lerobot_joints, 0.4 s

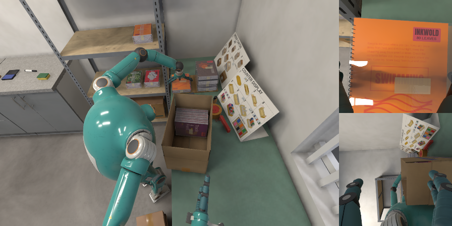R joints -56 37 74 108 -14 82 -77, 114 -506 341, 80 60 0, 0 0 -100, 126, tips 0 -75 146, 12 74 146, -12 74 147. L joints 103 43 -123 64 -80 53 6, 629 296 23, 21 26 -94, 80 -60 1, 126, tips 0 102 126, 12 -103 129, -12 -102 129. Torso joints 475. Base. Camera -61 -611 1015, 32 54 -78, 80 -60 -9
{"right_j1.pos": -55.8, "right_j2.pos": 36.8, "right_j3.pos": 73.8, "right_j4.pos": 107.9, "right_j5.pos": -13.7, "right_j6.pos": 82.2, "right_j7.pos": -77.4, "right_grip.pos": 100, "right_thumb_x.pos": 0.0, "right_thumb_y.pos": -75.3, "right_thumb_z.pos": 145.6, "right_index_x.pos": 11.5, "right_index_y.pos": 73.8, "right_index_z.pos": 146.3, "right_middle_x.pos": -11.5, "right_middle_y.pos": 73.9, "right_middle_z.pos": 146.5, "left_j1.pos": 103.0, "left_j2.pos": 42.7, "left_j3.pos": -122.7, "left_j4.pos": 63.9, "left_j5.pos": -79.9, "left_j6.pos": 53.3, "left_j7.pos": 5.6, "left_grip.pos": 100, "left_thumb_x.pos": 0.0, "left_thumb_y.pos": 101.6, "left_thumb_z.pos": 125.6, "left_index_x.pos": 11.5, "left_index_y.pos": -102.6, "left_index_z.pos": 128.6, "left_middle_x.pos": -11.5, "left_middle_y.pos": -102.2, "left_middle_z.pos": 128.6, "t1.pos": 475.1, "forward.pos": 0.0, "left.pos": 0.0, "turn_left.pos": 0.0}

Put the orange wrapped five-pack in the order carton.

{"right_j1.pos": -55.8, "right_j2.pos": 36.7, "right_j3.pos": 73.9, "right_j4.pos": 108.0, "right_j5.pos": -13.6, "right_j6.pos": 82.2, "right_j7.pos": -77.4, "right_grip.pos": 100, "right_thumb_x.pos": 0.0, "right_thumb_y.pos": -75.2, "right_thumb_z.pos": 145.7, "right_index_x.pos": 11.5, "right_index_y.pos": 73.7, "right_index_z.pos": 146.5, "right_middle_x.pos": -11.5, "right_middle_y.pos": 74.4, "right_middle_z.pos": 146.8, "left_j1.pos": 105.4, "left_j2.pos": 51.6, "left_j3.pos": -124.6, "left_j4.pos": 78.8, "left_j5.pos": -87.4, "left_j6.pos": 50.9, "left_j7.pos": 13.2, "left_grip.pos": 100, "left_thumb_x.pos": 0.0, "left_thumb_y.pos": 101.8, "left_thumb_z.pos": 125.2, "left_index_x.pos": 11.5, "left_index_y.pos": -101.9, "left_index_z.pos": 128.6, "left_middle_x.pos": -11.5, "left_middle_y.pos": -101.9, "left_middle_z.pos": 128.4, "t1.pos": 475.0, "forward.pos": -0.2, "left.pos": 0.1, "turn_left.pos": 0.0}
